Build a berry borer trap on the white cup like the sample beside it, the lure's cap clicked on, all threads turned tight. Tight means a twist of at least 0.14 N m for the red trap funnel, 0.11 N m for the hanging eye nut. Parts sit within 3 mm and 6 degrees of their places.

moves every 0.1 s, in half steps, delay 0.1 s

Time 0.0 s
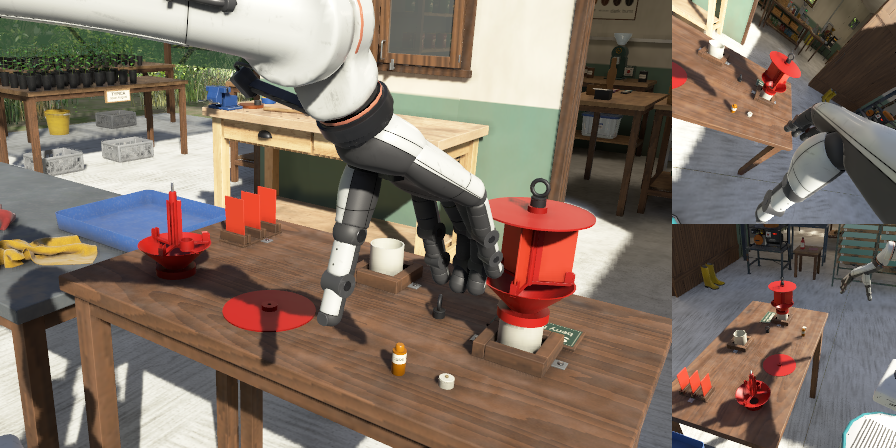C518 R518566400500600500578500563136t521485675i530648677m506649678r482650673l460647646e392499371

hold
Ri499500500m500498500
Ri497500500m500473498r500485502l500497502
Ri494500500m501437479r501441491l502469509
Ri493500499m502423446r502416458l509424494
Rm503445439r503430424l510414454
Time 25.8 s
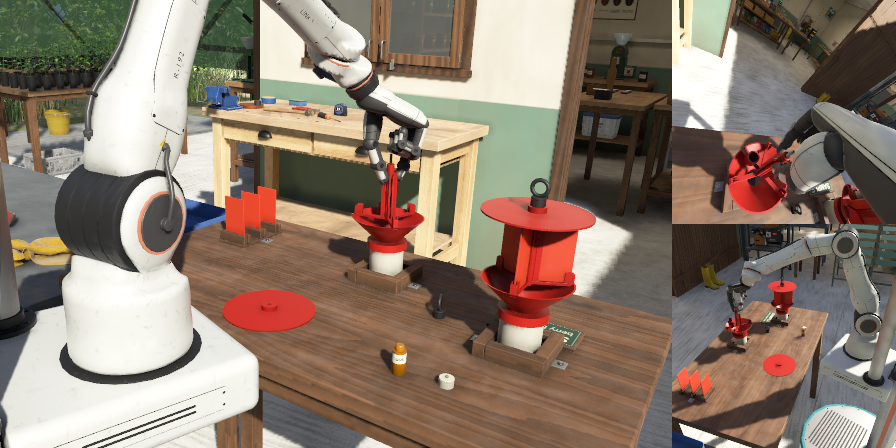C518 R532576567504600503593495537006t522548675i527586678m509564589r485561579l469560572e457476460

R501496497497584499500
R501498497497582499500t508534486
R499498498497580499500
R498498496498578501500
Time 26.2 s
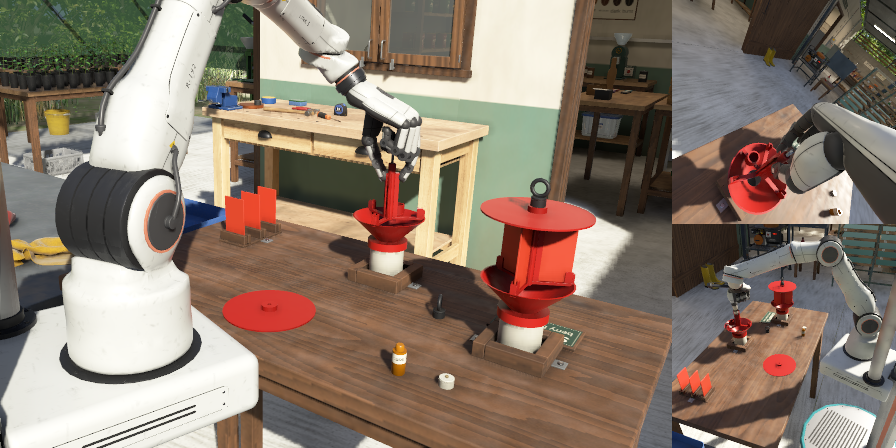C518 R532576567505600499595495468006t524548675i527586678m509564589r485561579l469560572e460487479

R498498496498568501500
R498500496498552501500
R498500496498530501500
hold
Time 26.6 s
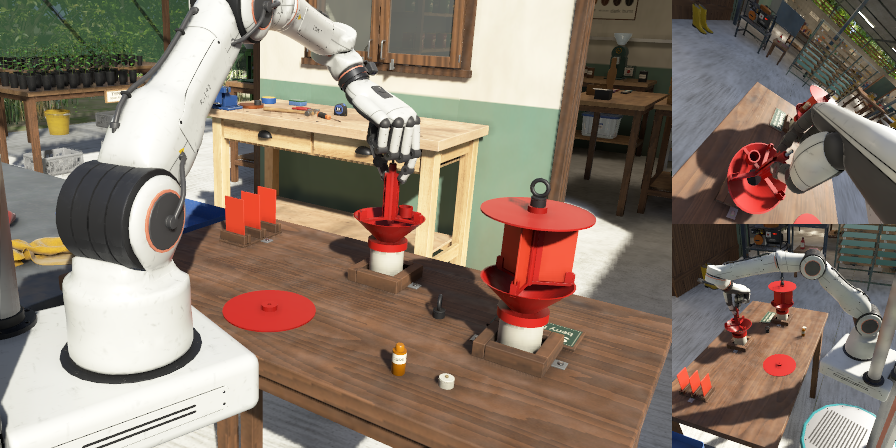C518 R532576567504600497576495435006t524548675i527586678m509564589r485561579l469560572e463497490

R498496496t506531488i501468486
Rt505524492i499474490m500500499r500501498l500500499
Rt504517495i497481493m500501498l500501498
Rt504515495i498483494l500500499
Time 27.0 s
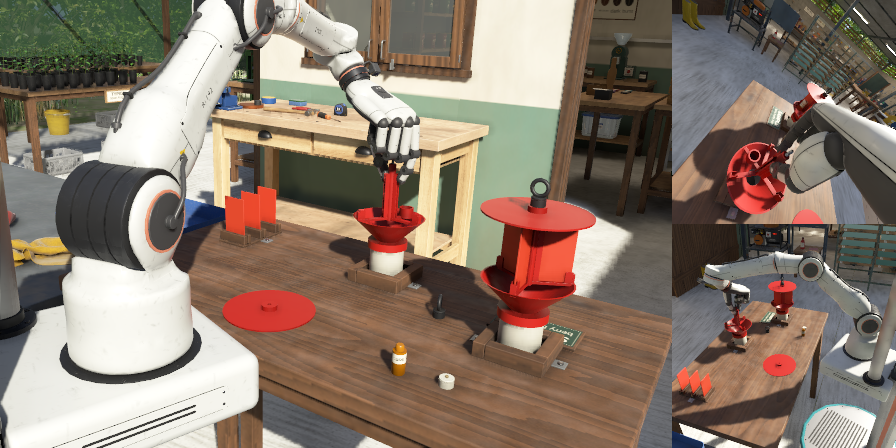C518 R532576567504600496575494434007t526547676i523586677m509564588r485561579l469560571e464499491

Rt501515495i502486495
Rt500514496i502487496m500499501r500500501l501499501
Rt499514496
hold
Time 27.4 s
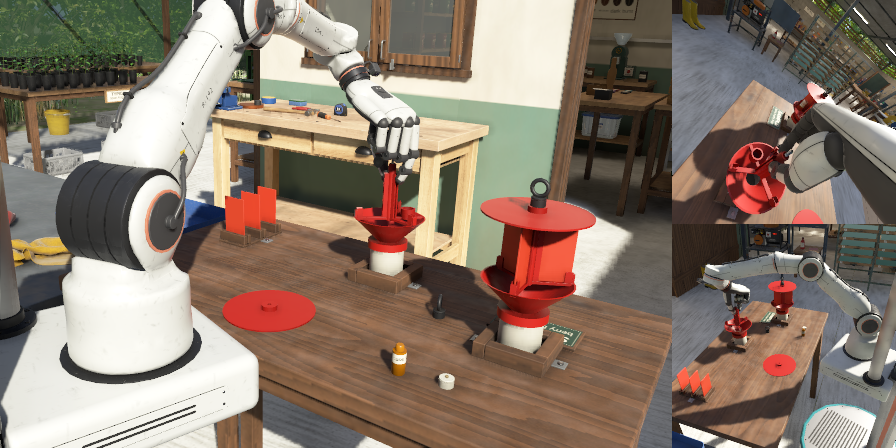C518 R532576567504600496575494434007t528547676i522586677m509564587r486562578l468560571e464499491

hold
R500496496500498500500t500507498i501493498
R500496496500496500500t501500500i500499500l500500499
R499496498502494499500t500499500i500501500l500500499
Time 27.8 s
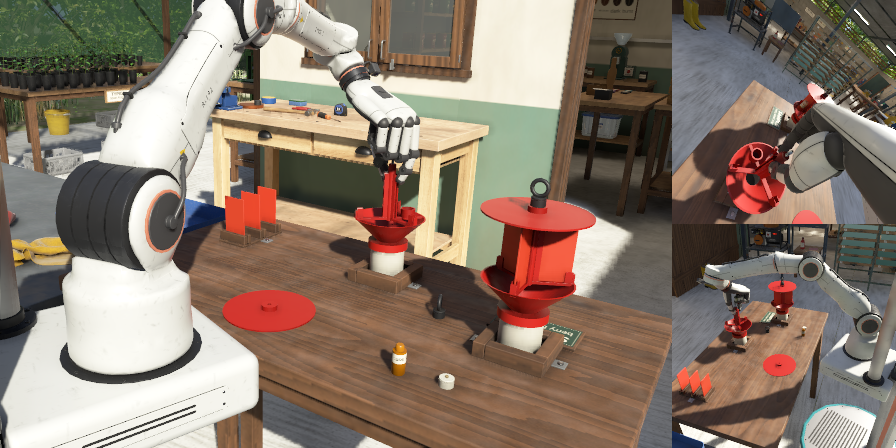C518 R532576567504600496576494435008t527546676i522586678m509564588r486562579l469559571e464499491

R499496498502492499500t500499500i500501500l500501500
R498496496500488500500t500498500i500502500l500500501
R499496498500480500500t500498500i500502500
R499498498500464500500t498491500i500510500m500498506r500497504l501497503
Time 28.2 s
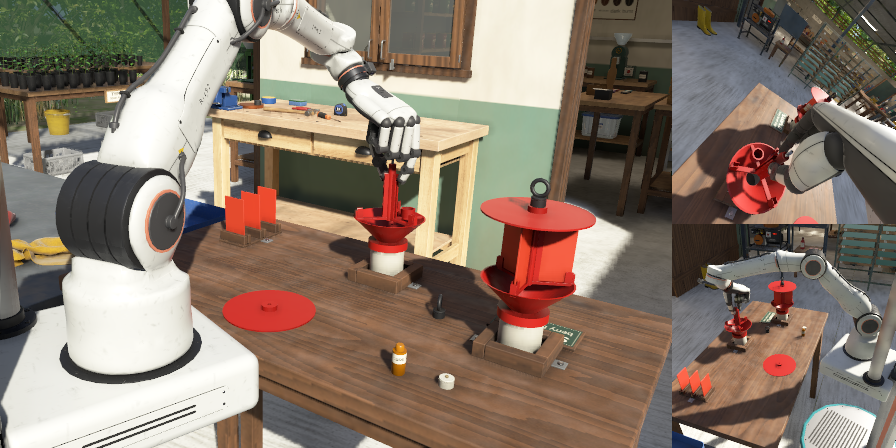C518 R532575567504600497581494441011t528544676i522589678m509564588r486562579l468560571e463497489

R498498496500446500500t496490501i500512500m500499506r500498504l502497508
R498496496500432500500t495491500m499498511r500497509l501498505
R498496496502422499500i499503500m499500509r500499506l501499508
R498496496502418499500m500500509r500499503
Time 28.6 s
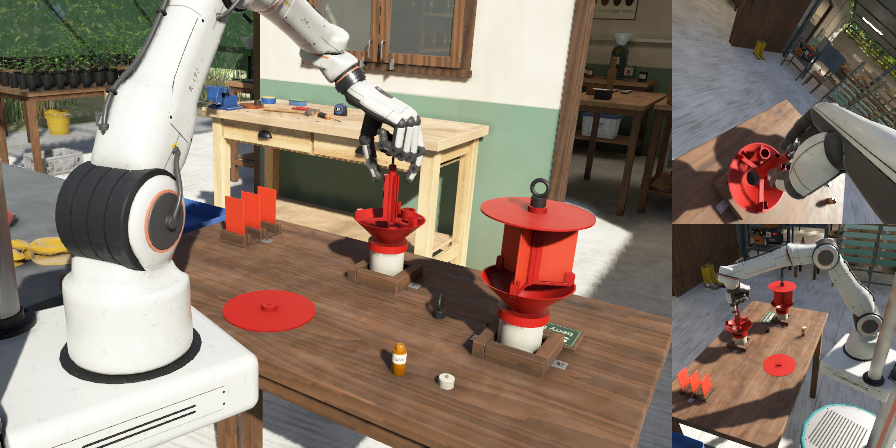C518 R532576567505600498598495481026t523534676i522601678m509562597r486558586l469557578e459487479

R498496495503416501500t499499500m500499505r500500503l501499506
R498496495503422501500m500500503r500500503l501500502
R498498495503430501500m500500503r500500503l501500502
R498498495503440501500t499500500m500501503r500500503
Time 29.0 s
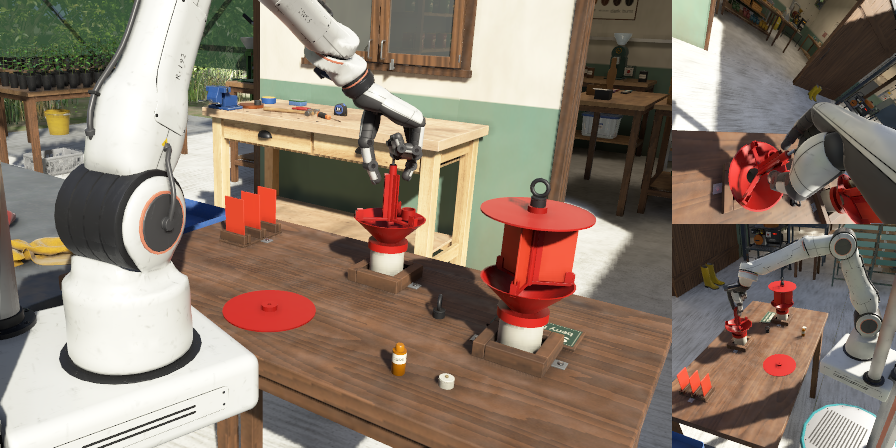C518 R531576567504600501588496546028t522532676i521601678m509561604r486558591l470556584e457476461

R499498494503448501500
R502496495503456501500r500499502
R502496495503464501500
R500498496503468501500
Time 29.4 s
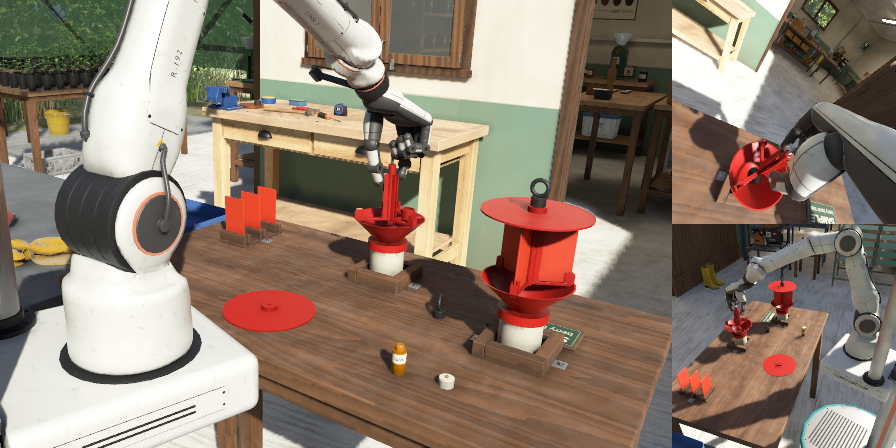C518 R531575567504600503570495572028t521532676i521601678m509562606r486557593l470556585e458475457

R500498496503470501500m500500499
R502498495501470502500
R502498495501470502500
R500500496501470502500
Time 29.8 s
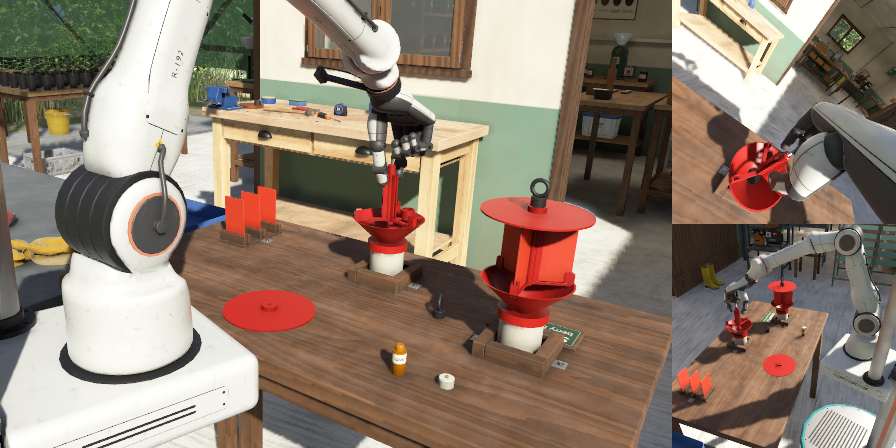C518 R531575567503600504551495586028t521532676i521601678m509562605r486557594l470556585e460475455

R500498496501468502500
R501498497501462502500
R501498497503458501500
R500500496503452501500
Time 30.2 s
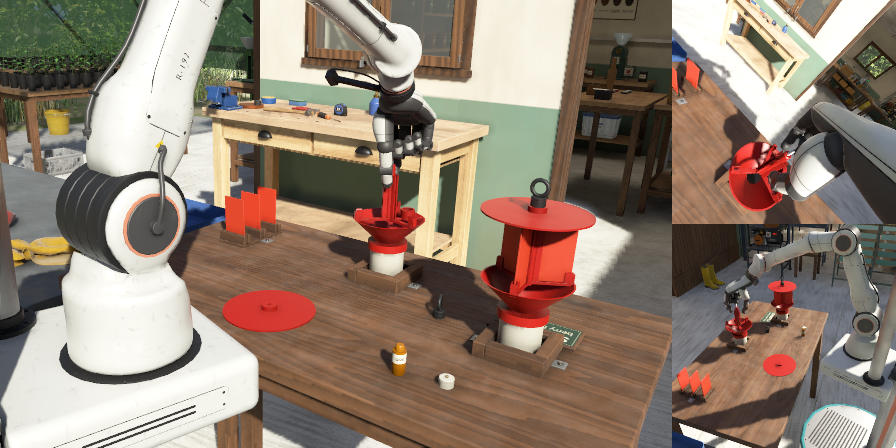C518 R532575567502600505522495597028t521532676i521600678m509562605r486557594l470556585e465477457

R500498496501446502500
R500498496499436503500
R502500495499428503500
R502500495499422503500
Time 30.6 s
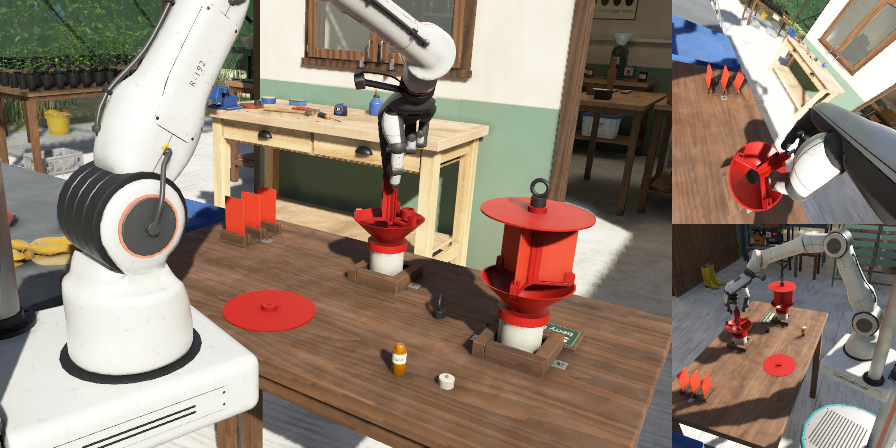C518 R531575567500600505481495598028t521532676i521600678m509562605r486557594l470556585e471481461

R503500497499424503500
R503500497497432503500
R502502495497444503500
R500502496497464503500
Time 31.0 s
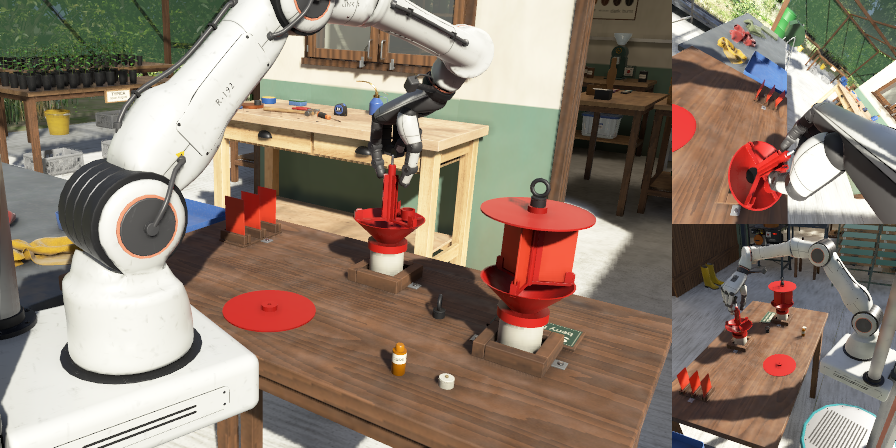C518 R532575567497600505430495571028t521532676i521600678m509562605r486557594l470556585e487496473

R498500496
hold
R498500496498500501500m499500501
hold
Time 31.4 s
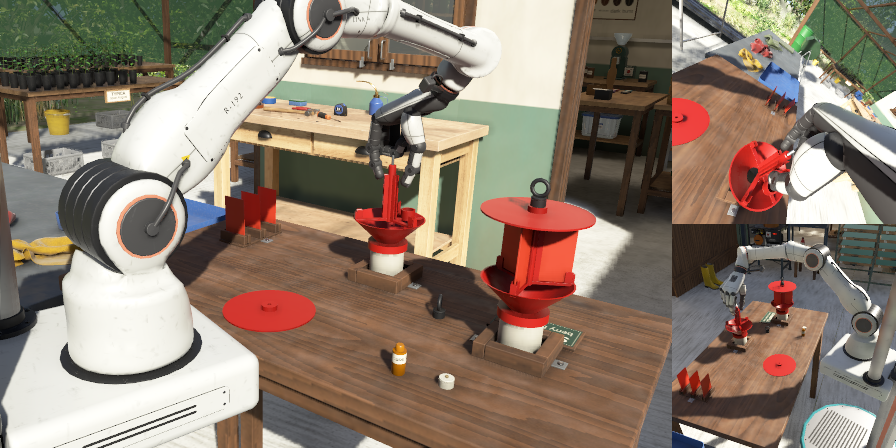C518 R532575567496600504425495566028t521532676i521600678m509562605r486557594l470556585e489499475

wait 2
Rt500503500i500497500
Rt500508500i500491500
Rt500511500i500488500
Rt500510500i501488500
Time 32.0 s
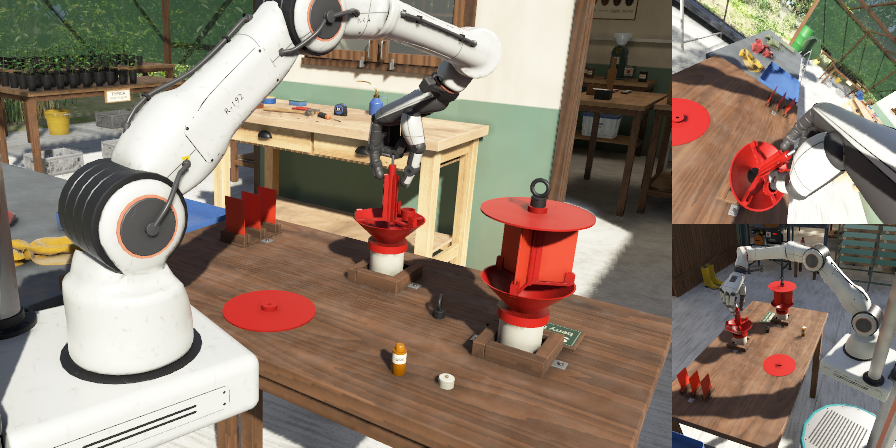C518 R532576567496600503425495566023t521535676i522598678m508561606r486557594l470556585e489500475

Rt500510500i500494500
Rt500497500i500494500
Rt501505498i501491497m500500499l500500499
Rt502519493i504477491m501500496r500501496l500500497
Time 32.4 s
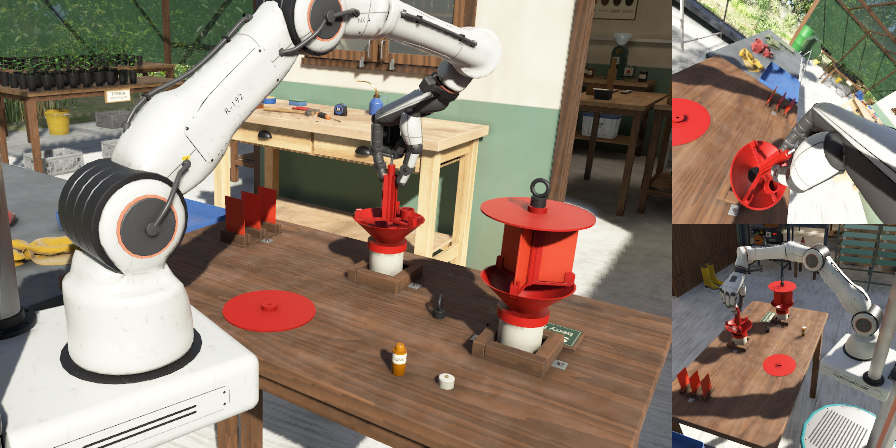C518 R532576567496600503425495566010t521544677i522588679m508562606r486557594l470556585e489500475

Rt504536487i506468486m501499495r500500496l501500496
Rt504538485i506467485m500500495r500500496l501501496
R498496496500504500500t503534488i504470488m500500495r500500496l501501496
R498496496502526499500t505529490i502473489m500500495r500500496
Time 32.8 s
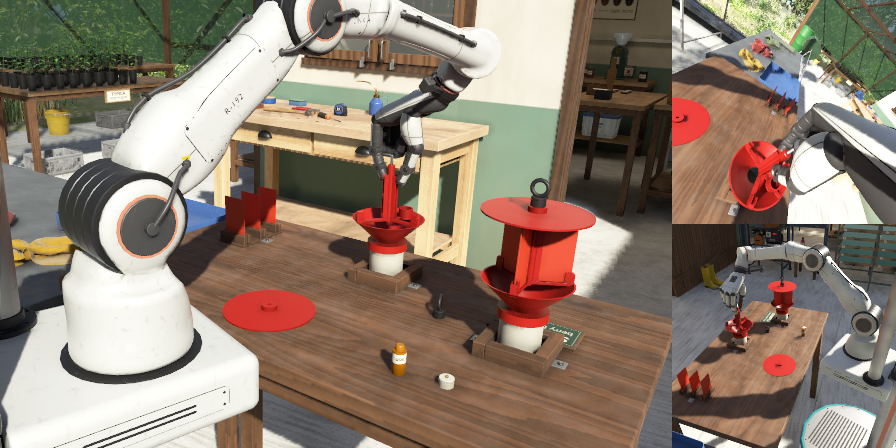C518 R532576567496600503425495566006t520545675i526583677m509561601r486557590l470556581e489500475

R498496496502550499500t506521494i502480493m500500496r500501496l501501497
R498496495502568499500t507517495i500485494m500500496r500501496l500501497
R498496496502578499500t508522493i501480492m500500496r500501496l500501497
R496496495502580499500t508526492i503477491m500500496r499501496l500501497
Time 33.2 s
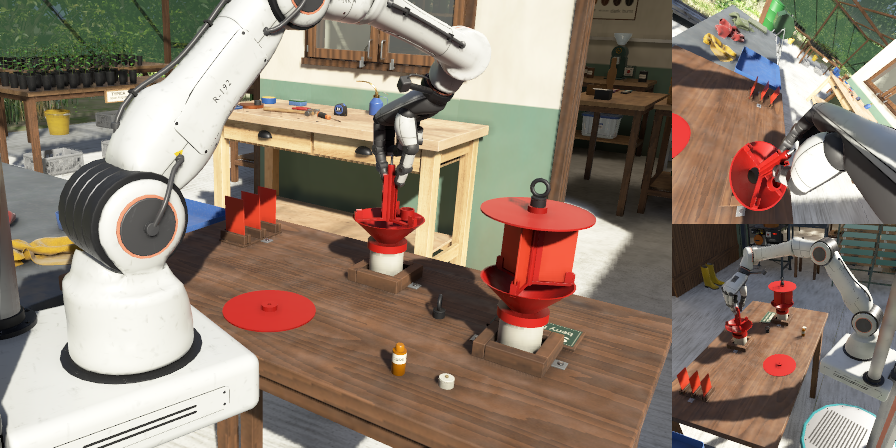C518 R532576567497600504451495587007t519545676i524583677m509562596r486558585l470557577e482490468

R497496497503578497500t506530489i505472488m500500496r499501497l500501497
R497496497502570495500t506535487i506468486m500501497r499502498
R497496497501562497500t507536486i506467485m500502498r500502498l500501498
R497494499501552497500m500502498
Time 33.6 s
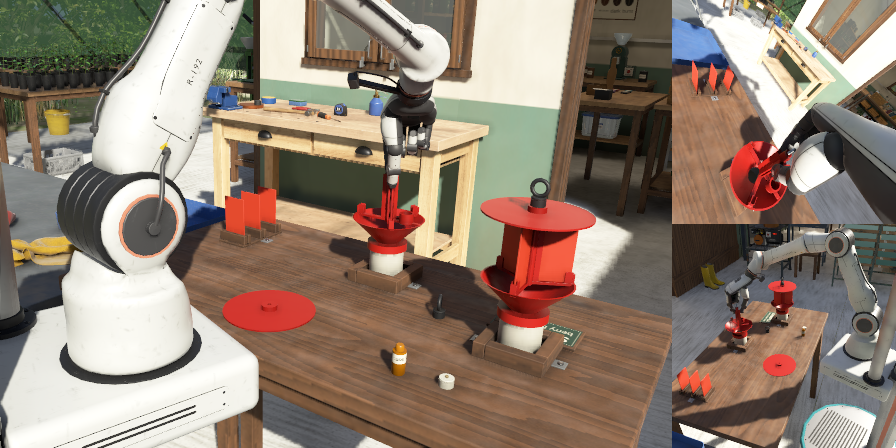C518 R532576566499600505507495600006t521545676i522583677m509562591r486559581l469559573e468479459

R497494499500544496500r500502499
R497496499500538496500
R497494499501536497500
R499496498501532497500t506534487i506468486
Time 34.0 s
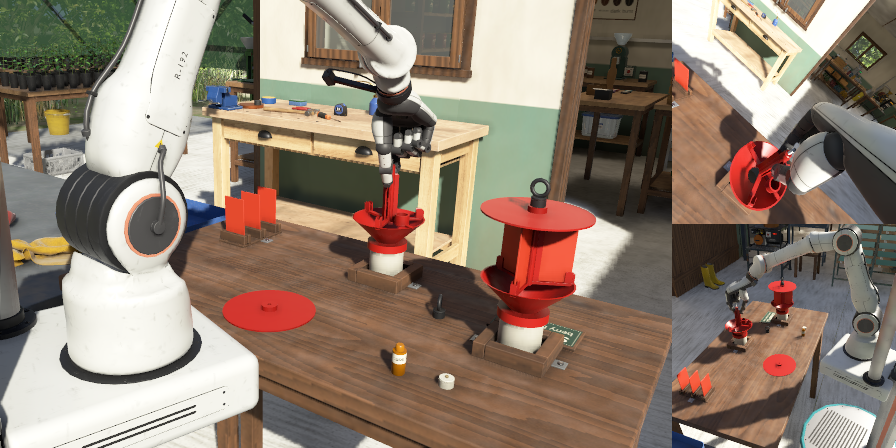C518 R531576566501600505541495591007t521546676i522583677m509564589r486561579l469560572e462476455

R499494498501530497500
R497496499499530498500i506469487
R499496498499532498500t506533488i505470487
R500496500499534498500
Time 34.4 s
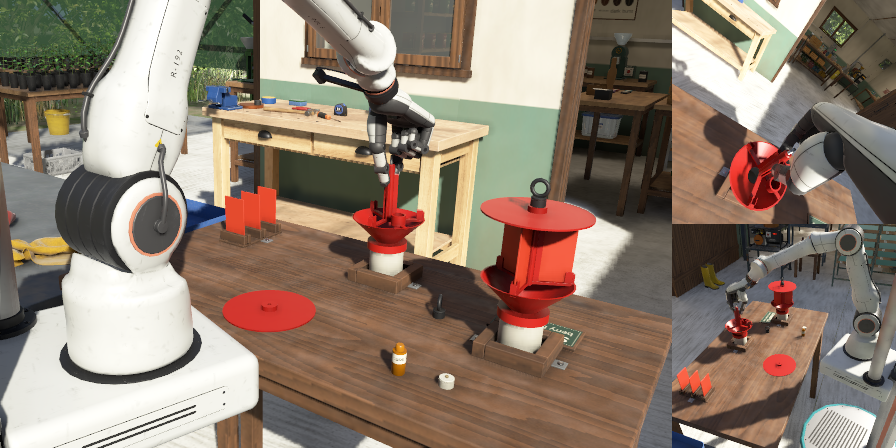C518 R531576566502600504564495577007t521546676i522584677m509564589r486561579l469560572e458475455

R500494500499538498500t506532488
R500494500499544498500
R500496500499550498500t507531488i503470487
R500496500499564498500
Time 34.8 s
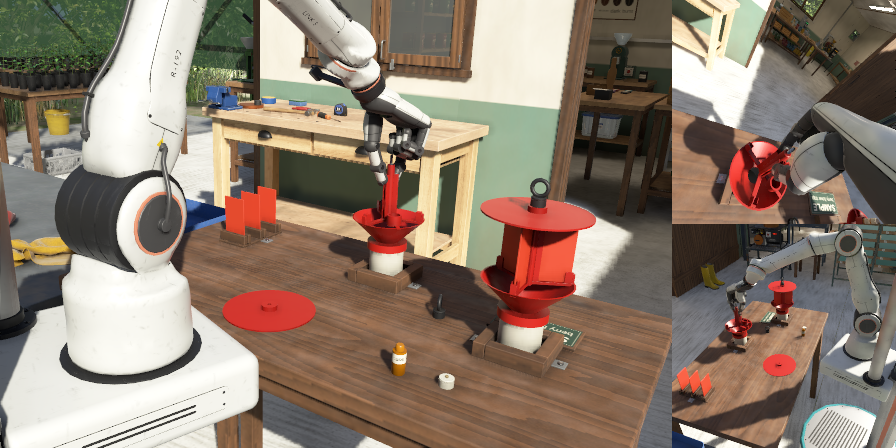C518 R531576567503600503582496558007t521546676i525584678m509564589r486561579l469560572e457475457

R500494500498578496500
R501496502498584496500
R501496502499584498500
R500498500497582499500
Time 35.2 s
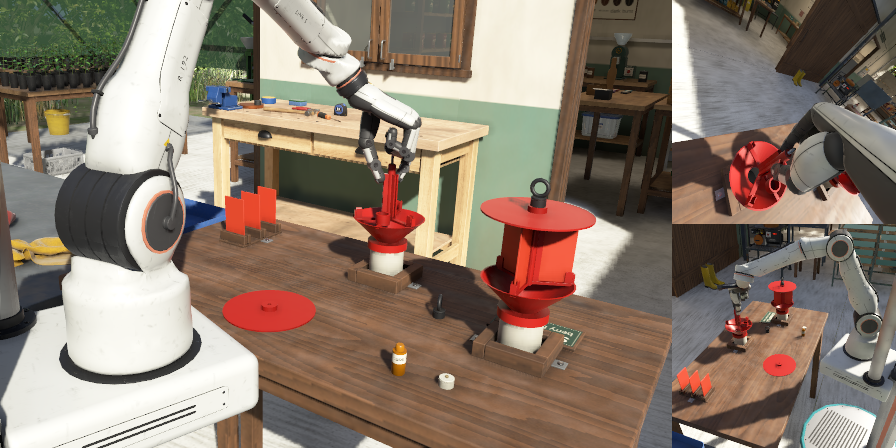C518 R531576567505600501600495506007t522546676i522584677m509564589r486561579l469560572e457480468

R500498500497580499500
R500498500498572501500
R501498497498562501500
R501500497498542501500
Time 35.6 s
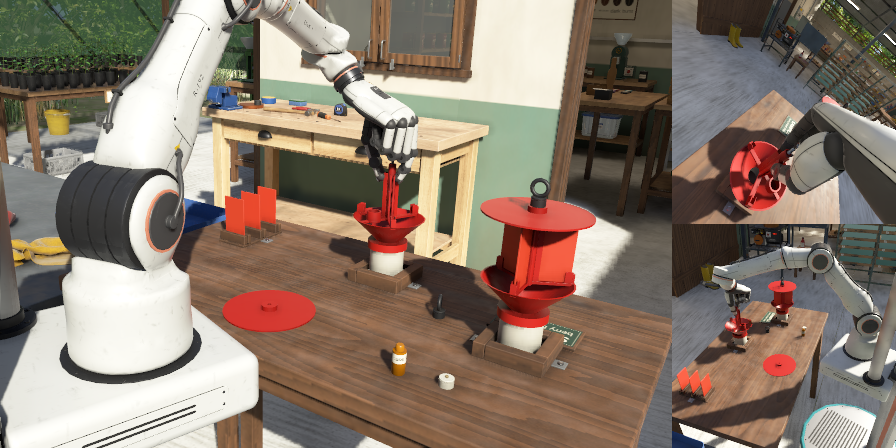C518 R531576567505600498586495449007t522546676i523584677m509564589r486561579l469560572e461492485

R499500498498518501500
hold
Rt505529490i504473489
Rt505522493i503480492m500501499r499501499
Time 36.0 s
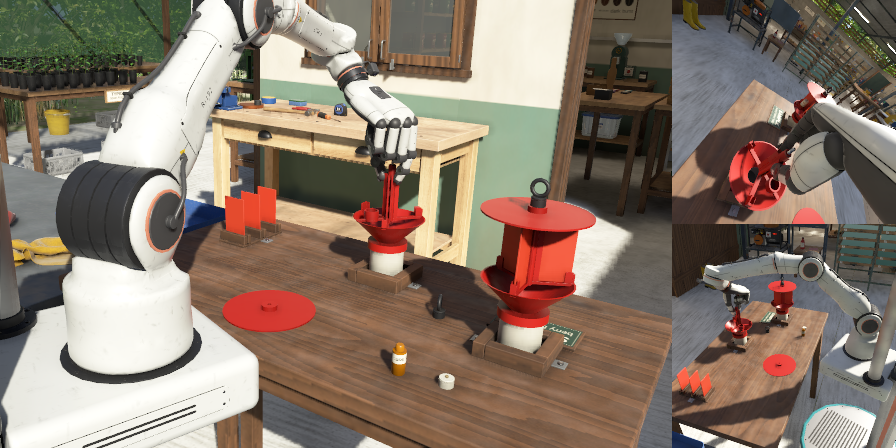C518 R531576567504600497575495434007t522546676i523584677m509564589r486561579l469560572e464499491

Rt502511497i502490497r500500499
R500496496500498500500t499500500i501500500m500499500r500499500
R500496496500496500500t500499500i501500500m500499501r501500500
R500496496500492500500t500499500i500501500
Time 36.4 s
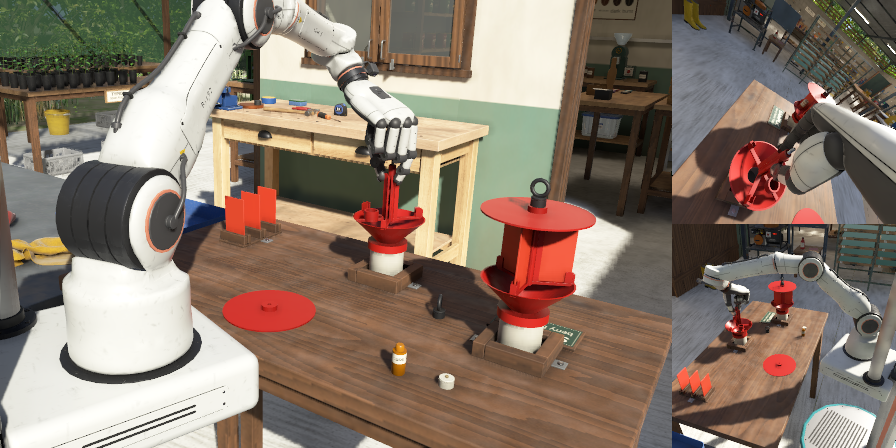C518 R531576567504600496576495435009t522545676i523585678m509565588r486561579l469560572e464499491

R499498498500488500500t500499499i499501499
R498498496500486500500t500498499i499502499r499500500
R498496496502474499500t500492500i499510500m500499506r499498505l501497503
R500496496502456499500t499489501i499516500l501497508
